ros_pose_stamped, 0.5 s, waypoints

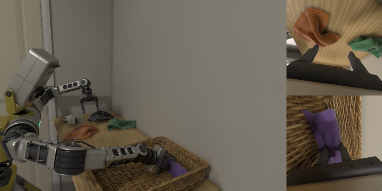R 665 -356 37, 88 8 -47, 47 5 88, 30. L 417 296 134, 10 -46 -88, 99 13 4, 90. Base. Camera 181 -1028 532, 43 88 -21, 90 -43 4
right_pose: {position: {x: 0.6647, y: -0.3558, z: 0.0370}, orientation: {x: 0.576, y: 0.634, z: 0.381, w: 0.347}}
right_gripper: {position: 0.0297}
left_pose: {position: {x: 0.4171, y: 0.2955, z: 0.1338}, orientation: {x: 0.645, y: 0.725, z: -0.143, w: 0.195}}
left_gripper: {position: 0.0896}
base: {forward: 0.0000, left: 0.0000, turn_left: 0.000}

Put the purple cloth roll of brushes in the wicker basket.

right_pose: {position: {x: 0.6679, y: -0.3552, z: 0.0364}, orientation: {x: 0.575, y: 0.634, z: 0.382, w: 0.348}}
right_gripper: {position: 0.0205}
left_pose: {position: {x: 0.4171, y: 0.2952, z: 0.1339}, orientation: {x: 0.645, y: 0.725, z: -0.143, w: 0.195}}
